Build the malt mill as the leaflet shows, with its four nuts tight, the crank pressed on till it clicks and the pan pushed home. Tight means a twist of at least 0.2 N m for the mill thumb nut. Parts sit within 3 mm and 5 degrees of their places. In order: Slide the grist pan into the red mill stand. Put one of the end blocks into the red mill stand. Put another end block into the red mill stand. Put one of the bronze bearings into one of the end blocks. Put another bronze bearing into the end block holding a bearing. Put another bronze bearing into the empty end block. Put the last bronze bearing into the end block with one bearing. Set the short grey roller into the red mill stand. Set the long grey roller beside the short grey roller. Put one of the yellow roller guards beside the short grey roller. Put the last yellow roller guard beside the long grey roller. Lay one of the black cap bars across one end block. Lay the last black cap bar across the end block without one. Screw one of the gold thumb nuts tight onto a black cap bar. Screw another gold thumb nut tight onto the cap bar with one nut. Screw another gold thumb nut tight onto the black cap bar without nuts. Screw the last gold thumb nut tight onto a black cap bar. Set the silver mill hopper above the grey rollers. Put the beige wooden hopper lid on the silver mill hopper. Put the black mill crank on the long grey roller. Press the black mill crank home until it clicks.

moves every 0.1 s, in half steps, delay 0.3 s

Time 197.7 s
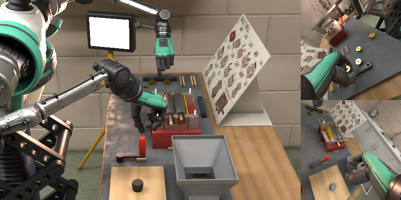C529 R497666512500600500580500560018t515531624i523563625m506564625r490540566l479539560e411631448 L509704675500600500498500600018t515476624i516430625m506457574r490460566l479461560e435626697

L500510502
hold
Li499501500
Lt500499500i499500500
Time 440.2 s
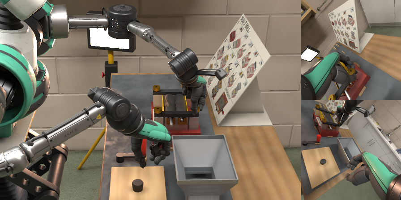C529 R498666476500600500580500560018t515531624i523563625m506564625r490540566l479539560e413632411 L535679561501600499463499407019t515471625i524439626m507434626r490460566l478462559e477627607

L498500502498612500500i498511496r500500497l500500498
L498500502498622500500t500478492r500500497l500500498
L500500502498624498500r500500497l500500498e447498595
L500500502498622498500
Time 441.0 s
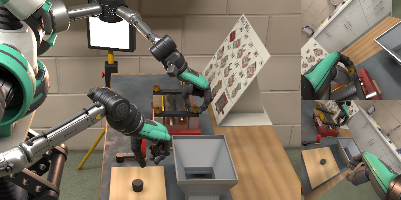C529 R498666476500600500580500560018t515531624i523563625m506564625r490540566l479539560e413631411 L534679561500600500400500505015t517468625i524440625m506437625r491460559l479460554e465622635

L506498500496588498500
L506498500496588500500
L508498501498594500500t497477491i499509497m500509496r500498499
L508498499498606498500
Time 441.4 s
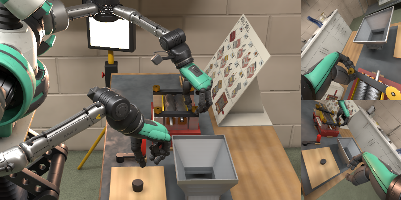C529 R498666476500600500580500560018t515531624i523563625m506564625r490540566l479539560e413631411 L534680561500600501427500569015t517469625i524440625m506437625r490459557l478459552e461625641

L508498499498616498500
L508498497498622500500
L506498494498612500500t497487496i498505498m500506498
L507496492498590500500t499499500i500501500m500501500
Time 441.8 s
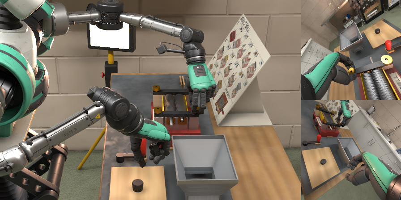C529 R498666476500600500580500560018t515531624i523563625m506564625r490540566l479539560e413631411 L534680561500600500486500599015t517469625i524440625m506437625r490457556l478458551e466632634

L505496492500562500500t499502500i500500499m500499500
L502496494500530500500t498502500i500500499
Lt498501500i499500500m500498500
Lt499501500i499499500m500497500
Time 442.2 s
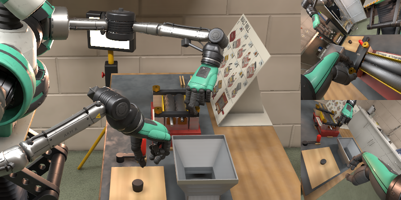C529 R498666476500600500580500560018t515531624i523563625m506564625r490540566l479539560e413631411 L535680562501600499558501581017t519469625i525439625m507436626r490457556l478458551e476632610

Lt498504499i499494500m500494500r500501502l500500502
L498500498t497504499i499492500m500496500r500502506l500501503
Li499494500r500501504l501502506
L500500500500494500500t499500500i500498500r500501506l500501504
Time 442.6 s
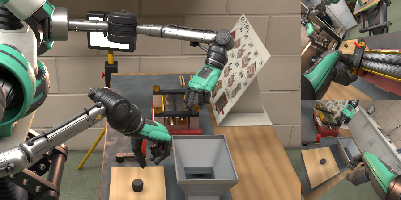C529 R498666476500600500580500560018t515531624i523563625m506564625r490540566l479539560e413631411 L535679561501600498568501573023t518474625i525436626m507434626r490457556l478458551e477631604

L500502502500472500500i500501500r500501505l500500502
L500502502500442502500r500502503l500500502e478512585
L500502504500410502500r500500502
L498500502500390502500r500500501
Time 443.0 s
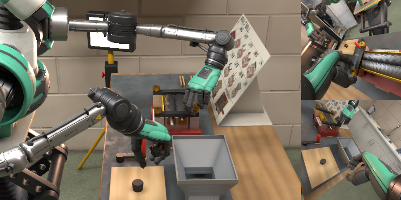C529 R498666476500600500580500560018t515531624i523563625m506564625r490540566l479539560e413631411 L535679561501600499567501574032t515477624i524429625m507431626r490459561l478460556e477631604

L498498502498382500500r500500501l500500501e440498616
L496498500498384500500l500500501
L496496498498394500500
L498498498498402500500
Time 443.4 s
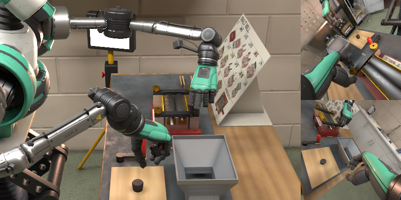C529 R498666476500600500580500560018t515531624i523563625m506564625r490540566l479539560e413632411 L535680561500600501518499598031t515476624i524430625m507431626r490460565l478460558e471634625

L500498500498408500500
L498500500498408500500l501501501e491496511
L498500498498408500500
L500500498500402500500
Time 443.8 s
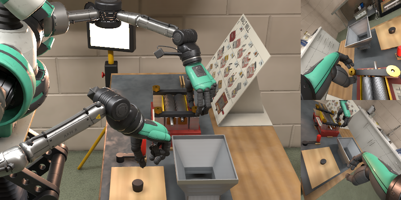C529 R498666476500600500580500560018t515531624i523563625m506564625r490540566l479539560e413631411 L535680561500600500445500583031t515476624i524430625m507431626r490460566l478460559e462629639

L502498498502392500500
L500498496502382502500
L498498494500376502500t507499500
L499496490500374500500t509494501i500505500m500506500
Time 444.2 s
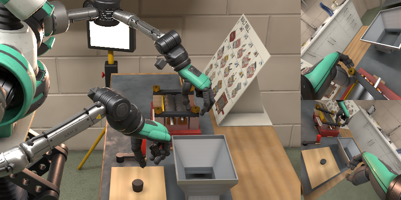C529 R498666476500600500580500560018t515531624i523563625m506564625r490540566l479539560e413632411 L535680561500600499405500532031t512477624i524430625m507431626r490460566l479461560e462629640

L499496486502374500500e552508389
L498500494504388504500i500505500m500506500e541494397
L498500498502412504500t501500500i500505500m500501500e528474418
L496500502502442502500i500505500m500502499e516470445
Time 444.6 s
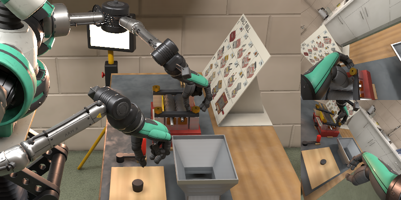C529 R498666477500600500580500561018t515531624i523563625m506564625r490540566l479539560e413632411 L535680562501600497413499451028t512475624i524431625m507432626r490460566l479461560e471630625

L496498500502472502500i500505500
Lt500499500i500502500m500503499
Lt501491498i499504499m499506498r500500499l500500499
L498498498500514500500t502482495i498508497m499510496r500500497l500500497e499486510
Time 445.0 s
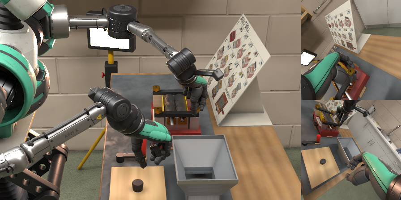C529 R498666476500600500580500560018t515531624i523563625m506564625r490540566l479539560e413631411 L535680561501600499459499409021t515472625i524438626m507434626r490460566l479461560e476627608

L498498500500536500500t502478492i498511495m499513494l501500497e494472530
L498498502500568500500t501483494i498510496m500512495r500500497
L498498500498598500500r500500497l501499497
L498498500498616500500t500483494
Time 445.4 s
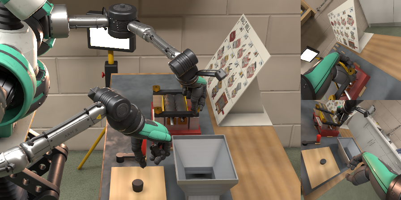C529 R498666476500600500580500560018t515531624i523563625m506564625r490540566l479539560e413632411 L535680561501600499460500408017t515469624i524439626m506435626r490460565l479461558e477626608

L498498502500622500500t500480494i498510497m499512496r500500497l500500498
L498498502500624498500t500479493r500500497l500500498e448500591
L498498500498622498500i498511496l500500498
L500498502498614498500m500511495r500499498l500499498
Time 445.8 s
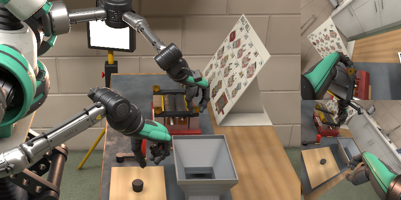C529 R498666476500600500580500560018t515531624i523563625m506564625r490540566l479539560e413632411 L535680561500600499414499449015t516469624i523440625m507436625r490460561l479460555e472622623

L502498502498602498500
L502498502498592498500e485508517
L504498502496588500500t498478492i499510496r499499499l500499499
L504498500496588500500
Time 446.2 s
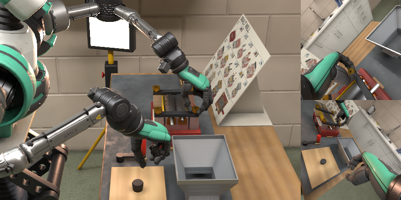C529 R498666476500600500580500560018t515531624i523563625m506564625r490540566l479539560e413632411 L534680561500600500405500531015t516469624i523441625m506437626r491460558l479460552e463623639

L506498500498590498500
L504496498498598498500t497478492r500498499l500499500e533546454
L506496498498610500500
L506498498498618500500
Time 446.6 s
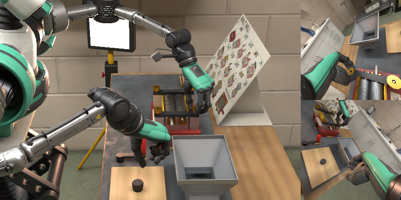C529 R498666476500600500580500560018t515531624i523563625m506564625r490540566l479539560e413631411 L534680561500600500442500581015t517469624i524441625m506437625r490459557l478459551e462626640

L506496498498622500500t496480493i498509497m500509496
L506496496498608500500t497491498i499504499m500504499
L504496494498584500500t499501500i500501500m499500500
L502496494500550500500t499502500i500500499m499499500
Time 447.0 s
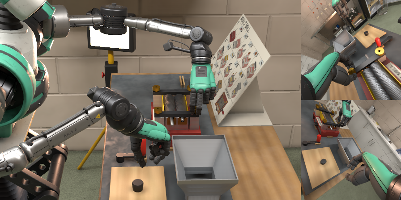C529 R498666476500600500580500560018t515531624i523563625m506564625r490540566l479539560e413632411 L534680562501600500513500599015t518469624i524440625m506438625r490457556l478458551e470633627

L502496496500522500500i499500499m500498499
L500498498t498501499i499500499
Lt499502500i499498500m500496500
L498500500502500502500t498505500i499494500m500495500r500502503l501502503
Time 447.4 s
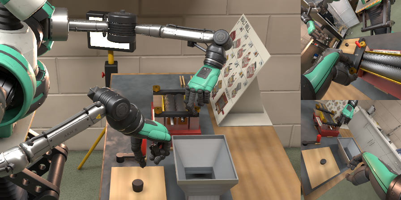C529 R498666476500600500580500560018t515531624i523563625m506564625r490540566l479539560e413632411 L535680561501600498567501575020t519472625i525437626m506437626r490457556l478458551e477631606

Lt497504500i499493500r500501503l500501503
Lt498502500i500496500r500502507l500501504
L500500500500486500500t499500500r500501505l500501502e494498524
L500498500500462500500r500500502l501502504
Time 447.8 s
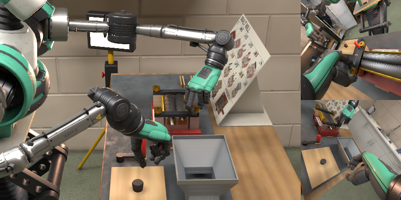C529 R498666476500600500580500560018t515531624i523563625m506564625r490540566l479539560e413632411 L535680561501600499568500573026t517475624i524434625m506432625r490458557l478458552e477631604

L498500502500432500500r500500502l501501504
L498500502500404500500r500500502l501501503e455516623
L498500502498386502500l500500502
L498498502496378502500r500500502e438494612
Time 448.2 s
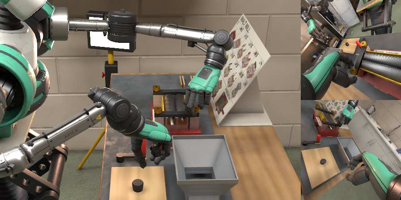C529 R498666476500600500580500560018t515531624i523563625m506564625r490540566l479539560e413632411 L535680561501600500560500580031t516477624i524430625m506430625r490459563l478460556e476631608

L498498500496384500500
L496498498498396500500
L498498498498406500500
L498500498498408500500
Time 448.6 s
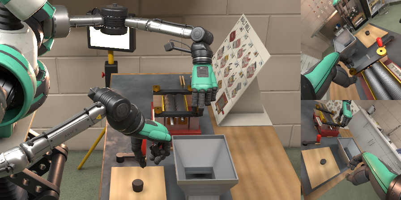C529 R498666476500600500580500560018t515531624i523563625m506564625r490540566l479539560e413632411 L535680561500600500490500599031t516477624i524430625m506430625r490459565l479461559e467633632

L498500498498408500500e493508508
L498500498500404500500e507544486
L500500500502392502500
L502498500502384502500t500495500i500505500m500504500
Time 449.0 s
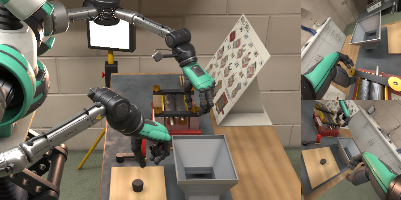C529 R498666476500600500580500560018t515531624i523563625m506564625r490540566l479539560e413632411 L535680561500600500428500569031t516477624i524430625m506430625r490459566l479461560e461628641

L502498500502380500500t500490500
L502498498502390500500t500495500i500505500m500504500
L500500500502410500500t500496500i500505500m500504500
L500500500504440500500t500502500i500505500m500505500e526500448
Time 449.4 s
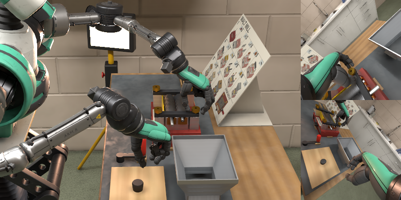C529 R498666476500600500580500560018t515531624i523563625m506564625r490540566l479539560e413632411 L535680561499600498400499503029t515476624i524431625m506431625r490459566l479461560e465633635

L498500502504472502500t501494498i499502499m500503499
L498500500502492502500t502479493i498507497m499509496r500500498l500500498
L498500500t504468487i498512495m499514493r500500497l501500497
Lt504468487i498514495m499515493r500500497
